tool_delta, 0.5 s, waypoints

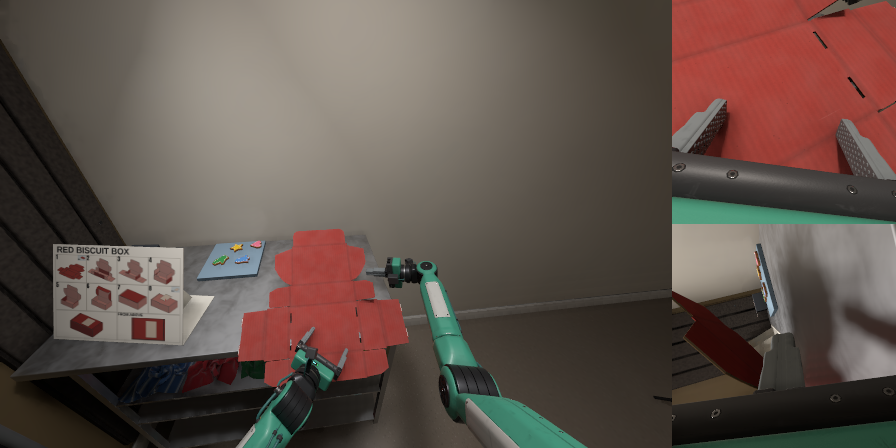R 130 616 650, -92 23 31, 22 97 -8, 0. L -26 669 397, 35 31 88, 86 25 -44, 108. Base. Camera 1544, 0 52 85, 100 0 0

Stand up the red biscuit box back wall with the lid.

R475484568500500500500 L494497503496489496500 B500500500
